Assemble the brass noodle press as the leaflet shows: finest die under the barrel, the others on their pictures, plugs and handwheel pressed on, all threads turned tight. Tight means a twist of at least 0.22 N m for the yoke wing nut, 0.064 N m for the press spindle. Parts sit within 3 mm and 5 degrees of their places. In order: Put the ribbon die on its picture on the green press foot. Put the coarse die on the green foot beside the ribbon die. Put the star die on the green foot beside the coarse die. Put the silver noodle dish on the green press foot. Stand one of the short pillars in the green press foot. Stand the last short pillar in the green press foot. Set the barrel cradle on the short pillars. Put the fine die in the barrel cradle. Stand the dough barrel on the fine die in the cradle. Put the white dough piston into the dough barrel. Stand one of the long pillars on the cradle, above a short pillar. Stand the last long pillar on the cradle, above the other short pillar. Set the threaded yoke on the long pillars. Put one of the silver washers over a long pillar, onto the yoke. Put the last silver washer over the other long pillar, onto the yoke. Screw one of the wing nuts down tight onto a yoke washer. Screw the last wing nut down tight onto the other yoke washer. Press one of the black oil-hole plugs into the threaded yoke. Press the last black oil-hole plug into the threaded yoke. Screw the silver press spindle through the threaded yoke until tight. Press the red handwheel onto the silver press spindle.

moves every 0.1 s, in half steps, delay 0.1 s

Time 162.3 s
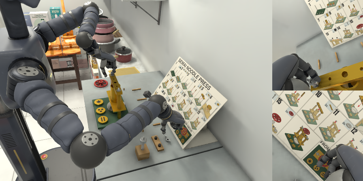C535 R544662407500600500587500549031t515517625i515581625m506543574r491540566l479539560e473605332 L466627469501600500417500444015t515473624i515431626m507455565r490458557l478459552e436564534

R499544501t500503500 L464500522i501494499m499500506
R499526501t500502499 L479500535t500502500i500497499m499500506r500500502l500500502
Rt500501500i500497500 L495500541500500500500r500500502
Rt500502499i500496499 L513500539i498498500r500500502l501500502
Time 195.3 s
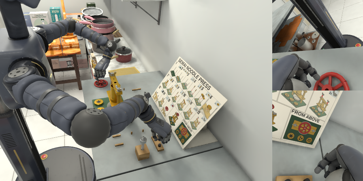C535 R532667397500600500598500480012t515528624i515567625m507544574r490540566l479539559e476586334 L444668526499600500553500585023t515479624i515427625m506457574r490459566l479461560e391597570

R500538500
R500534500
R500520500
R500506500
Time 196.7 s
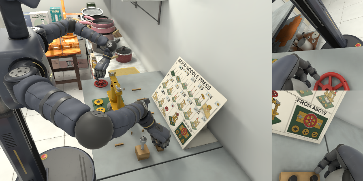C535 R532675397500600500598500480012t515528624i515566625m507544574r490540566l479539559e477590336 L444668526499600500553500585023t515479624i515427625m506457574r490459566l479461560e391597570

Rt499504500i500496500
Rt499504500i500495500
Rt500504500
Rt501500500i501494500
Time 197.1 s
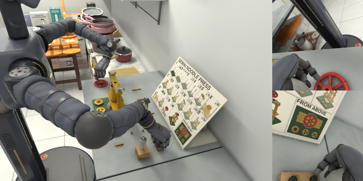C535 R532675397500600500598500480006t514532625i515563626m507544574r490540566l479539559e477590336 L444668526499600500553500585023t515479624i515427625m506457574r490459566l479461560e391597570

Ri501494500
Rt500498500i501494500
Rt500502499i500497499
Rt500507499i501494498
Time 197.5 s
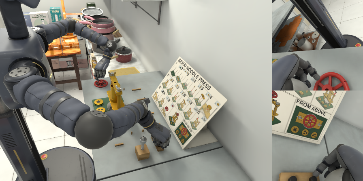C535 R533674397500600500598500480004t515531625i516558626m507544574r490540566l479539559e477590336 L444668526499600500553500585023t515479624i515427625m506457574r490459566l479461560e391597570

Rt501511497i502490496m500500497r500500497l500500498
Rt501512497i502488496l501500497
R500488500m500500497r500500497
R500464500i502488496m500500497r500500497l501501497e496480496
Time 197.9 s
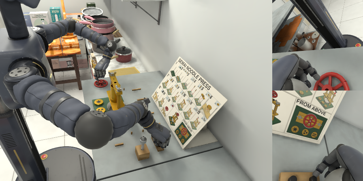C535 R532674397500600500598500480001t515534624i516557626m507544571r490540563l479539557e477590336 L444668526499600500553500585023t515479624i515427625m506457574r490459566l479461560e391597570

R499430501m500500497r500500497
R499400501m500500497r500500497l500500498
R489386509m500500497r500500497l500500498
R473384527e490456496
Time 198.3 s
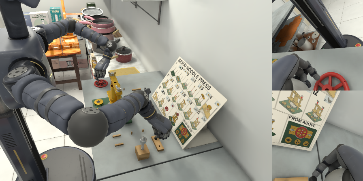C535 R532658397500600500598500480001t515534624i517557626m507544567r490540560l479539554e475585333 L444668526499600500553500585023t515479624i515427625m506457574r490459566l479461560e391597570

R453400549m500500497r500501498l500501498
R434420570
R421436582
R415442585m500501498r499501499l500501499
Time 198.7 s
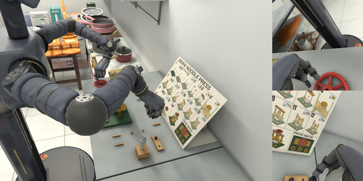C535 R521638408500600500598500480002t515534624i517557626m507544564r491541558l479540552e474576335 L443668526499600500553500585023t515479624i515427625m506457574r490459566l479461560e391597570

R415446585e532450572
R415446585e530446583
R415444585t501512497r500501499l500501499e525444589
R417446587e519444598
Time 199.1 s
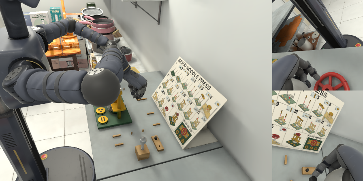C535 R503626426501600500598499480002t515534624i517557626m507545563r490541557l478541551e481566349 L444668526499600500553500585023t515479624i515427625m506457574r490459566l479461560e391597570

R415446588e511444604
R414446587e503446607
R425472575e501464598
R446518554e507492582
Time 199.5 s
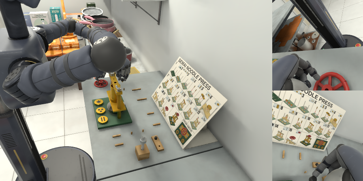C535 R485615444501600500598499480002t515534625i517557626m507545563r490542556l478542551e483554371 L444668526499600500553500585023t515479624i515427625m506457574r490459566l479461560e391597570

R469552531e511514556
R489558512
R499540501
R500516500
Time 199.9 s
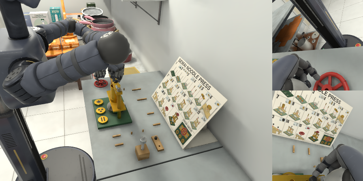C535 R479624450500600500598500480002t515534625i517557626m507545563r490542556l478542551e485555384 L444668526499600500553500585023t515479624i515427625m506457574r490459566l479461560e391597570

R499504499
hold
hold
R503504500496500502500
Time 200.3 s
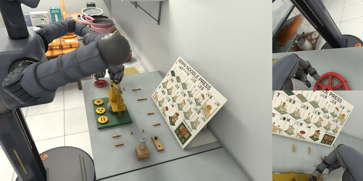C535 R479625450500600500598500480002t515534625i517557626m507545563r490542556l478542551e486557384 L443668526500600500553500585023t515479624i515427625m506457574r490459566l479461560e391597570

R503508500492500503500t502512496r500501500
R503510500492500503500
R501510499
R500510500497500500500
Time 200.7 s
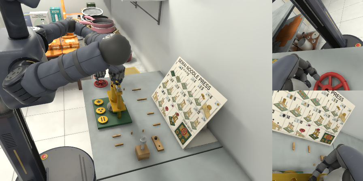C535 R479627450498600495598501480002t516534624i516557626m507545563r490543556l478542551e486557386 L444668526499600500553500585023t515479624i515427625m506457574r490459566l479461560e391597570

R500510500
R500508500
hold
hold
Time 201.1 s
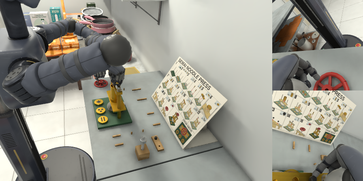C535 R479629450498600494598501480002t516534624i517557626m507545563r490543556l478542551e486558387 L443668526499600500553500585023t515479624i515427625m506457574r490459566l479461560e391597570

Rt502509497i501491497
Rt500503499i500497499
Rt500499500i500501500
Rt500498500i500502500
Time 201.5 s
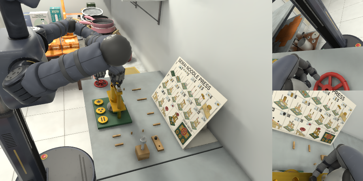C535 R479629450498600495598501480003t516533624i516558626m507545563r490543556l478542551e486558387 L444668526499600500553500585023t515479624i515427625m506457574r490459566l479461560e391597570

Rt500497500i500503500
Rt500496500i500504500
Ri499505500m500499505r500500503l500498504
Rt500499500m500499504r500499504l500499503
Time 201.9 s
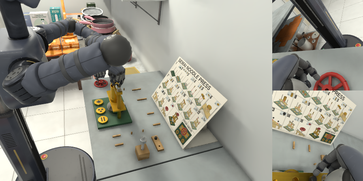C535 R480629450498600494598501480009t515529625i516562626m507545563r490543556l478542551e486558387 L444668526499600500553500585023t515479624i515427625m506457574r490459566l479461560e391597570

Rm500499507r500498507l501498506
Rl500499503
R500498500m499501504r500500503l500500503
R499492499504500498500m499501503r500500502l500500502
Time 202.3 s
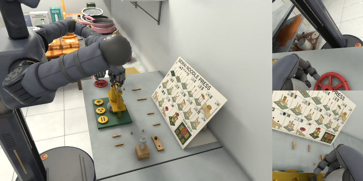C535 R480629450498600494598501480010t515529624i515565626m507543570r490541563l478540556e486558387 L444668526499600500553500585023t515479624i515427625m506457574r490459566l479461560e391597570

R497488500507500498500r500500502
R497486500507500498500m500500502
R497486500507500498500r500499501l501500501
Rm500500501
